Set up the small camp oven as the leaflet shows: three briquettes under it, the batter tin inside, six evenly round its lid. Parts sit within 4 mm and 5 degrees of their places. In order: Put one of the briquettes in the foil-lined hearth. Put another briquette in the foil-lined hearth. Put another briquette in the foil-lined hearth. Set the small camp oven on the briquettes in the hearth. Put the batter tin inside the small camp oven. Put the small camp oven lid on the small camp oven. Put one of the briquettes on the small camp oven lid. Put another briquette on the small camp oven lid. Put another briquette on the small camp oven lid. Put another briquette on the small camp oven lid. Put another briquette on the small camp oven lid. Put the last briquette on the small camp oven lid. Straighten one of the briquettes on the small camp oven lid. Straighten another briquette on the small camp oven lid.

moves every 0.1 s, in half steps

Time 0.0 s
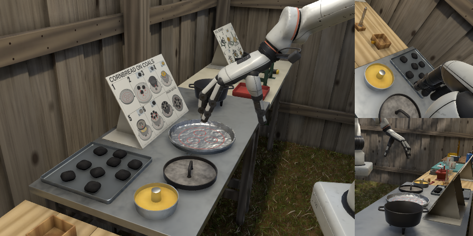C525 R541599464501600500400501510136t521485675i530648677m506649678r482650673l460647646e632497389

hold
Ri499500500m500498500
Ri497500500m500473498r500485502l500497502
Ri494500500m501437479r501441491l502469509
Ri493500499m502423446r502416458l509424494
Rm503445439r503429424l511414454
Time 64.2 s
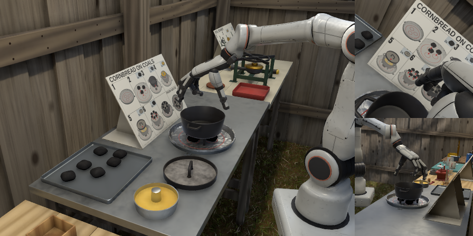C525 R526620544500600500408500539136t522478672i533656674m508658673r484572633l466586643e617540452

Rt502506503i500493503m501491505r501484467l504470447
Rt500502501r501498490l500497474
Rr501500497l501500497
Rt499500500r501500497l501500497 B500504500
Rr501500497l501500497 B501515500
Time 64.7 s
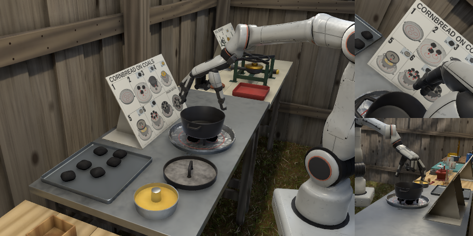C525 R526620544500600500408500539136t521484675i533649677m509649678r486557597l470555589e617540451

Rr500500497l501500497 B501530500
Rl500500498 B502544500
B502552500
B503556499
B503554499
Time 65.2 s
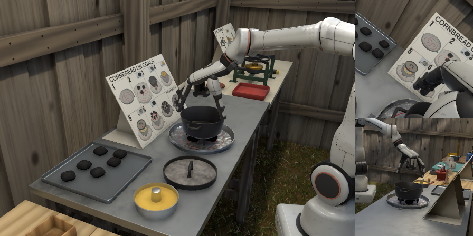C525 R522620520500600500408500539136t521484675i533649677m509649678r486556595l470555585e614540428

B502546500
B501535500
B501520500
hold
hold
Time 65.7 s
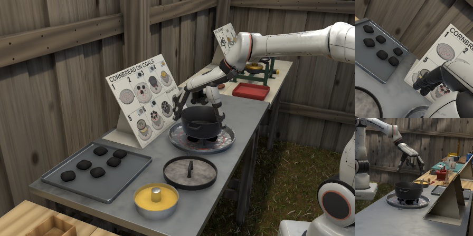C525 R520620504500600501408500539136t521484675i533649677m509649678r486556595l470555585e612540412

hold
hold
hold
R491504482t500505501i500492501m500495499
R482508462t500510501i500486501m500489499
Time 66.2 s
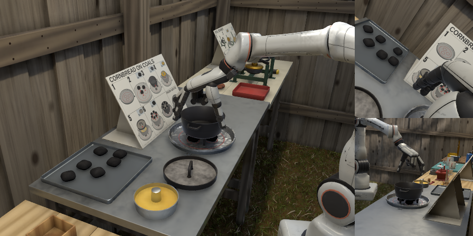C525 R519620504500600500408500539136t521485676i533647677m509648678r486556595l470555585e612540412

R472512441t500512501i500486501m500488500
R466514429t500513500i500488500m500487500
R459516418500502500500t500512500i500488500m500487500
R457516413t500513500i500489500m500488500
R457518411t500513500i501489500m500488500
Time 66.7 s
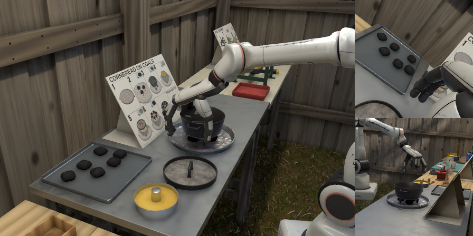C525 R510625484501600501409500541099t522506677i533624678m509627678r486556595l470555585e618541408

R457518411t500512500i501489500m500488500
R457518411497500501500t500511500i500489500m500488500
R456518410t500510500i500488500m500488500
R456520410t500510500i500488500m500488500
R457520411497500501500t500509500i500488500m500488500
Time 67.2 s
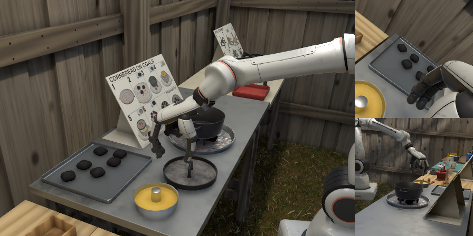C525 R497630460501600501409500541062t522523677i534606678m509608678r486556595l470555585e622541411

R459520418t500509500i500494500m500490500
R465520426497502501500t500509500i500496500m500495500
R472522441t500501500i500497500m500499500r500501499
R481522459t500508499i499493499m500495499r500501497l501501497
R490514480t500502500i500499500m500499500r500500499l501500500
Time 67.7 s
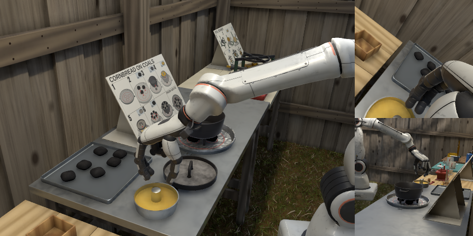C525 R488636443501600501409500542043t522533676i534596678m509598678r486557593l470556584e617541415

R496504492t500506499i500499499m500497499r500500499l500500499
Rt500499500i500503500m500502500r500500501l500499501
Ri500502500l500500501
Rm500502501
hold
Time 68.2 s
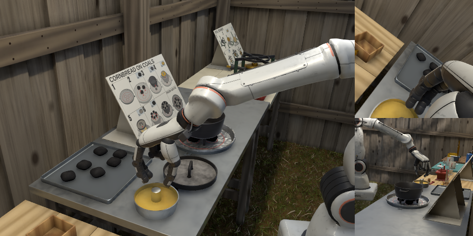C525 R488636442500600500409500542041t521536676i534598678m509598678r486557593l470555585e617541415

R501500503
R502500505
hold
hold
hold
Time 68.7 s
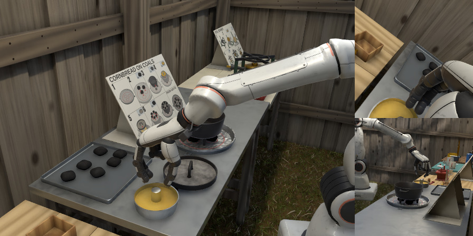C525 R488636442500600500409500542041t521535676i534598678m509598678r486557593l470556585e617541415

R500522500m500499500
R500544500t500505499i500498499m500497499r500500499l500500498
R500548500t500500501i500501500m500499500r499500500l501500500
R499536502499500502500t500505500i500498500m500498500r500500499l501500499
R499528502t501509499i500496500m500496499r500500496l501501496
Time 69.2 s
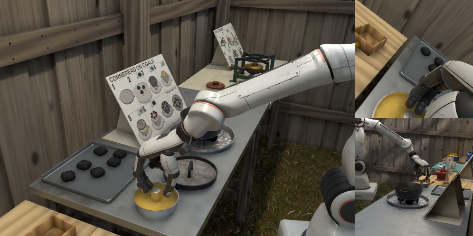C525 R488646442500600500409500542037t522539676i534597678m509596678r486557593l470556584e613540416

R500520500t499500500i500501500m499500500r500500501l500500501
Rt499496501i500501501m500501501
R502502501t499494501m500502501l500500503
Ri500499500l500500501
Rt500503500i500497500m500497500
Rt500509500i500492500m500491500
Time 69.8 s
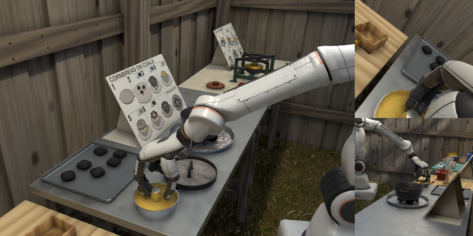C525 R488648442500600500409500542037t521538677i534596678m509596678r486557594l469556585e612540416

Rt500502500i500499500m500499500
Rt501507499i500496499m500497499r500500498l501500498
Rt500501500i500497500m500497500r500500499l501500500
Rt500504500i500495500r500500501
Rt500498500i500496500m500495500r500500501
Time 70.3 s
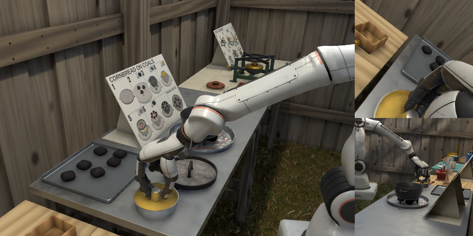C525 R488648442500600500409500542023t521544677i534589678m509588678r486557593l470555585e612540416

Rt500504499i500498499m500499499
Rt501511497i499495498m500497498r500500496l500500497
Rt502517495i499493497m500495497l501500496
Rt501512497i499495499m500496499r500500496
Rt502513496i499493498m500495498r500500496l501501496
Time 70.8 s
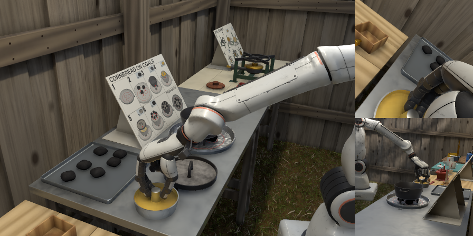C525 R488648442500600500409500542019t521547676i534589678m509586677r486557590l470556581e612540416

Rt502514496i498492498r500500496
Ri498491498m499494498r500501496l501501497
Rr500501496l500501497
R500496500
R502488501t502513496i499492497m500496498r500501496l500501497
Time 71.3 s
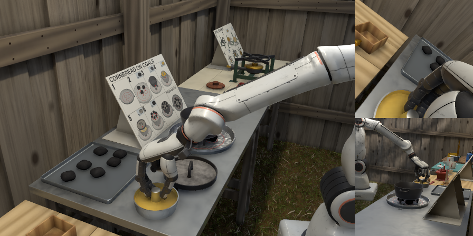C525 R488648442500600500409500541019t521547676i533588678m508585677r486557584l470558576e612540416

R502478501
R500466500t501514496r499501497l500501497
R500458500t501516496i499491498m500495498r499502498
R502458501t502518494i498489497m500493497l500501498
R502462501r500502499
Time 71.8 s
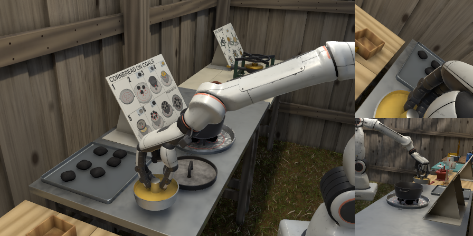C525 R488639442500600500409500542018t522548676i534589678m508585677r486560580l469559572e616541415

R500478500t501518495r500502499
R500492500t501516495
hold
Rm500494498
R502496505t501515496
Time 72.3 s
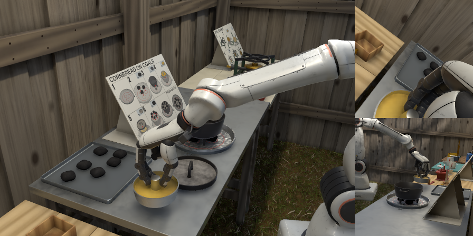C525 R488638442500600500409500542018t521548676i534589678m509585677r486561580l469559572e617541415

R507490522
R515482541t501514496i498489497
R524476564i498490497m500495498
R531472581t501514496
R533466592t501513496i499491497
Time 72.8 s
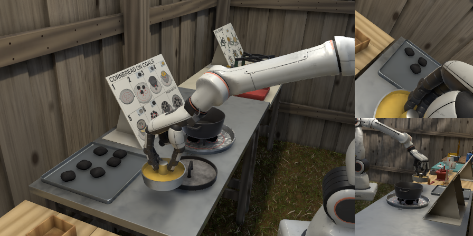C525 R493633458500600499409500541018t521547676i534589678m509585677r486561580l469559572e619541413

R536464596
R537466598m500496498
R535466597
R535466599
R537466598
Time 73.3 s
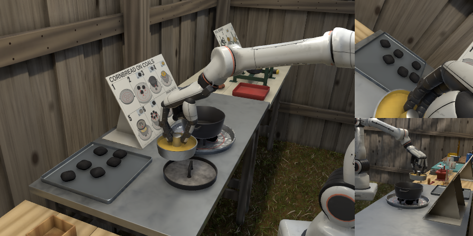C525 R503624484499600499409500541018t521547676i534588678m509585677r486561580l469559572e616541411

R537466598
R535466597
R537470600
R535472597
R537474598
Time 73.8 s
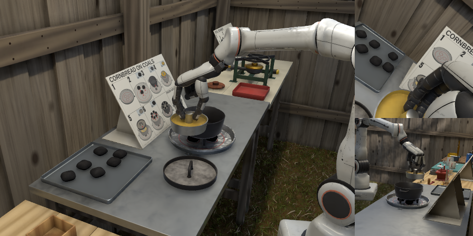C525 R513616511500600499409500541018t521547676i534588678m509585677r486561580l469559572e607540419

R537476600
R537480600
R535480597
R535482597
R535488593
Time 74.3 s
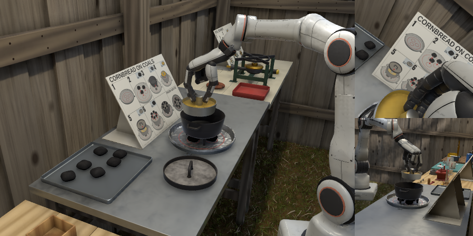C525 R522612536500600498409500541018t521547676i534588678m509585677r486561580l469559572e600543435

R528508571
R519530549
R510560525
R504578508
R501574498
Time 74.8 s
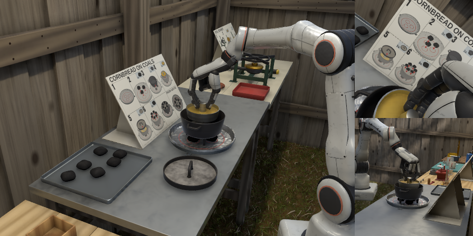C525 R527626548500600498409501542018t521547676i534588678m509585677r486561580l469559572e598546445

R499554496
R499526496
R501506496
hold
hold
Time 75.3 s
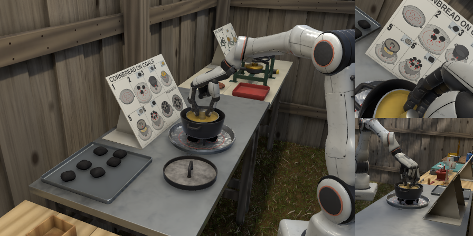C525 R527631548500600499409500542018t521547676i534588678m509585677r486561580l469559572e597546445

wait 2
R499496496
R499494496
R499494496
hold
Rt502514496i498490497
hold
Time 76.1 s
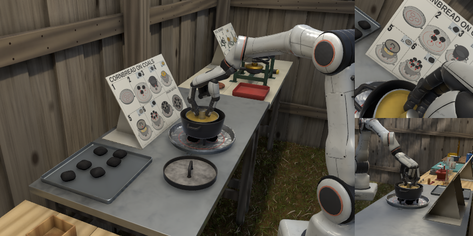C525 R527631547500600499409500542018t521547676i534588678m509585677r486561580l469559572e597546445

R503504499
R504516499
R504522499499498502500
R503520499
R501514498
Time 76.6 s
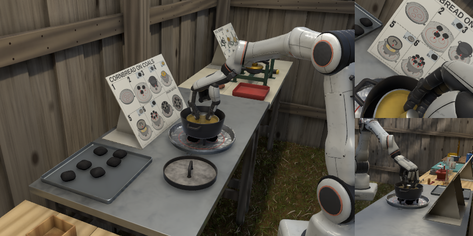C525 R527636548499600499409500541018t521547676i534588678m509585677r486561580l469559572e597546446

R501508498
R501504498
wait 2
R501498496t502510497i498493498m500497499
Rt501503499i499497499m500499499
Rt500499500i500501500m500501500
Rt500499500i500501500
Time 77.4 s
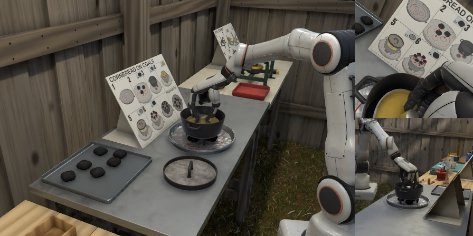C525 R528638548499600499409500541021t521545676i534590678m509586677r486561580l469559572e597546447

Rt500498500i500502500m500502500
Rt500498500i500502500m500503500
Rt500494500i500506500m500507500r500499502l500499502
Rt500493500i500506500m500508501r500500505
Ri500504500r500498505l501497507
Rr500495506l501498505
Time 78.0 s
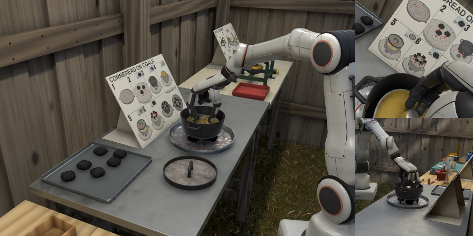C525 R528638548499600499409500541036t521538676i534596678m509595678r486560584l469558575e597546447

R501496498r500496506l502497505
R501476498m500501500r500498505l501499506
R501450498
R501424498r500500503l500501504
R499412496
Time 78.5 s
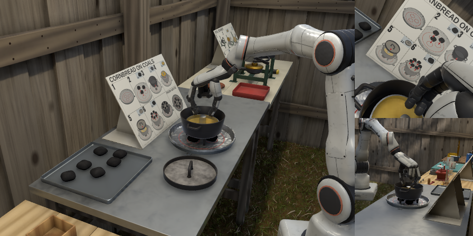C525 R528628548499600499409500541038t521537676i534597678m509596678r486556591l470555584e598545445

R498418489501500498500r500501502l500500501
R496438482r500501502
R496464486501500498500
R500488494
R501498498500500500500
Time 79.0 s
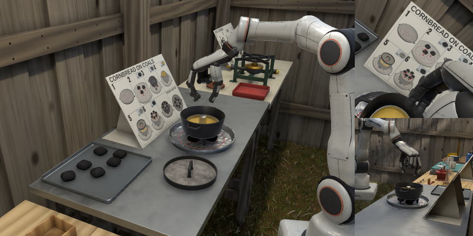C525 R527615545500600500409500541038t521537676i534597678m509596678r486557594l469555585e599544441

hold
R499500496t500502500i499496500m500498500
R495506477500498500500t500504500i499495500m500495500
R491512454500496500500
R487520430500492500500t500501500m500499500
R483526411500490500500t501507499i500496499m500498499r500501497l501500498
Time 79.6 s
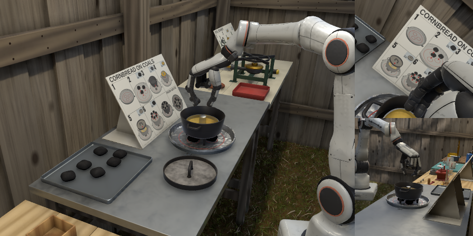C525 R525618536500600500408500538030t521541676i533592678m509592678r486557594l469555585e600543435

R482530400500490500500t500499500i500499500m501500500r499500500l501500500
R480532395500488500500t501504499i500497499m500497499r500500499l500500499
R479534393500488500500t500498501i500502501m500500501r500500502l500500501
R478534395497488501500r500500501
R479532397497488501500
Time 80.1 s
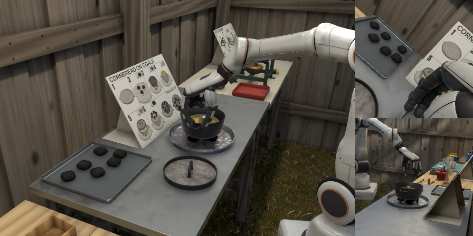C525 R519627508500600501404500528027t521542676i533591678m509591678r486557594l470555585e607540419

R479532397497488501500
R480532400498488499500
R483534409498490499500
R486534427497492501500
R490528450497494501500
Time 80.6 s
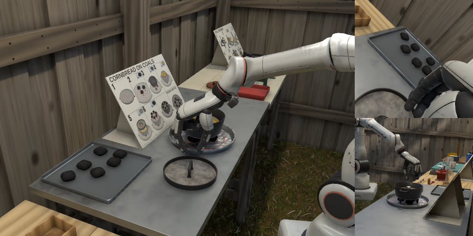C525 R514636484500600501402500519028t521542677i533591679m509591678r486557594l470555585e615541410

R496516475
hold
R500500500
hold
hold
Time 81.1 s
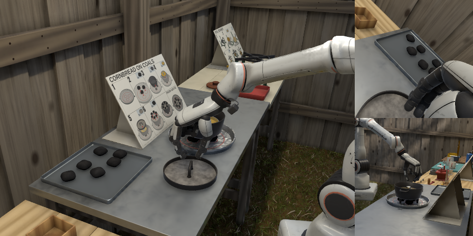C525 R513638480500600500402500518028t521542677i533591679m509591678r486557594l470555585e615541410

hold
hold
R499500502
hold
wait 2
R502522501500498500500t500503499i500497499m500498499
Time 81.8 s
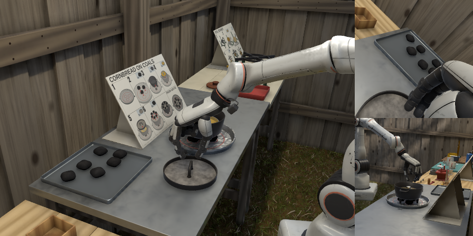C525 R513639481500600500402500517028t521542677i533591679m509591678r486557594l470555585e615541410

R501546503500496500500t500507499i500495499m500497499r500501497l501501497
R499550502t500502500i500498500m500499500r500501500l501500500
R499540502t500504499i500498499m500498499r500500498l500500498
R501528498t500497500i500501500m500500501r500499502l500499502
R503520499l500500501
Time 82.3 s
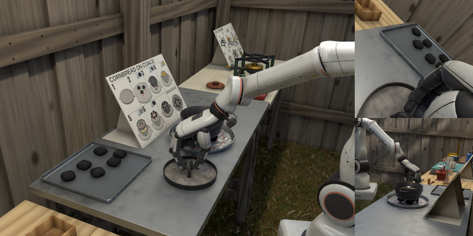C525 R513650481500600500401500516021t522546676i533588678m509589678r486557593l470555584e611540414

Rt500497501m500501501
R500502500
R500500500
Rt500502500i500498500m500496499
Rt500505500i500496500m500494500
Rt500505500i500496500
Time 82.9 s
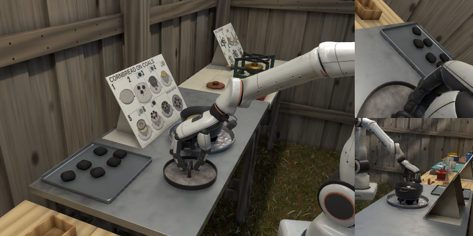C525 R513651481500600500401500516019t522546677i533587678m509586678r486557594l470556585e611540414

Rt500505500i500495500m500495500
Rt500504500i500495500m500494500
Rt500504500i500495500
Rt500504500i500495500m500495500
Rt500504500i500495500m500494500
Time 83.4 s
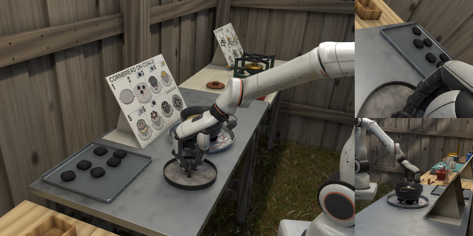C525 R513651481500600500401500516005t522553677i533579678m509578678r486557594l470556585e611540414

Rt499504500i500495500
Rt499502500i500495500m500499499
Rt500505498i500498499m500498498r500501499l500500499
Rt501510497i499496498m500495497r500500496l501500496
Rt501511496l501501496
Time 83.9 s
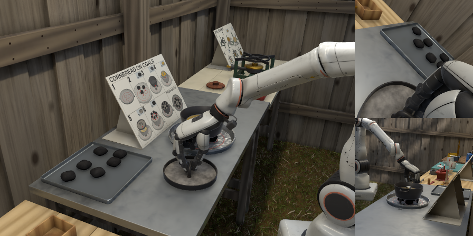C525 R513651481500600500401500516000t521555677i534576678m509576678r486557593l469556584e611540415

Rt501511496i499495498m499494497r500500496l501501496
Rr500500496l501501496
Rt501510497r500500496
Rr500501496l500501497
Rr500501496l500501497
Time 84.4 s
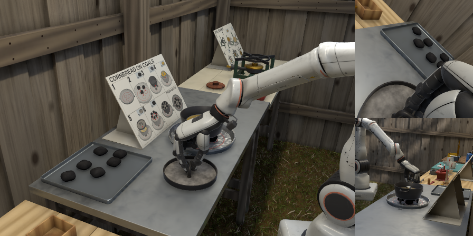C525 R513651481500600500401500516000t521556676i534575678m509575678r486557586l470557577e611540415

hold
R500494500t502510497r499501496l500501497
hold
hold
R500486500t502513496i498494498m500493497r500502498l500501498
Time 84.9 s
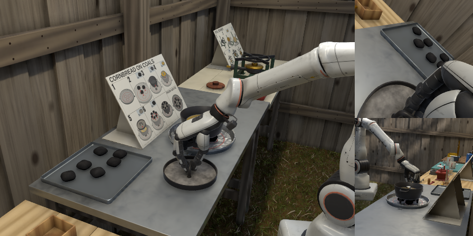C525 R513651481500600500401500516000t522556676i534575678m509575678r486558581l469559574e611540415

R500476500t502515495i498493497
R500462500m499492496r500502499
R502454501i498492497r499502499
R500448500
R500454500
